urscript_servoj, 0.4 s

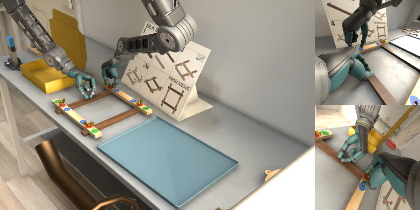R joints 28 22 -104 95 38 -33 -21, 122 69 853, 0 0 -100, -29 96 0, 18, tips 15 22 124, 16 66 124, 6 43 74, -10 40 66. L joints -51 22 -28 89 -26 16 61, 16 66 824, -12 -62 -78, -98 18 0, 0, tips 20 -37 123, 17 -53 122, 7 -44 73, -10 -41 65. Torso joints 689. Base. Camera -457 -1268 1599, 45 74 -51, 85 -52 0
servoj([0.4873, 0.3875, -1.8095, 1.6546, 0.6556, -0.5795, -0.3731]) # right
rq_move(207) # right
set_thumb([0.015, 0.022, 0.124]) # right
set_index([0.016, 0.066, 0.124]) # right
set_middle([0.006, 0.043, 0.074]) # right
set_ring([-0.010, 0.040, 0.066]) # right
servoj([-0.8903, 0.3827, -0.4907, 1.5509, -0.4579, 0.2725, 1.0673]) # left
rq_move(255) # left
set_thumb([0.020, -0.037, 0.123]) # left
set_index([0.017, -0.053, 0.122]) # left
set_middle([0.007, -0.044, 0.073]) # left
set_ring([-0.010, -0.041, 0.065]) # left
set_torso([0.689])
set_base([0.000, 0.000, 0.0000])

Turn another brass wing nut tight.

servoj([0.5624, 0.3961, -1.8215, 1.6336, 0.7813, -0.5512, -0.4459]) # right
rq_move(195) # right
set_thumb([0.016, 0.021, 0.124]) # right
set_index([0.015, 0.074, 0.126]) # right
set_middle([0.006, 0.044, 0.075]) # right
servoj([-0.8795, 0.3648, -0.4885, 1.5207, -0.4627, 0.2737, 1.0557]) # left
rq_move(238) # left
set_thumb([0.015, -0.032, 0.124]) # left
set_index([0.015, -0.062, 0.125]) # left
set_ring([-0.010, -0.041, 0.064]) # left
set_torso([0.688])
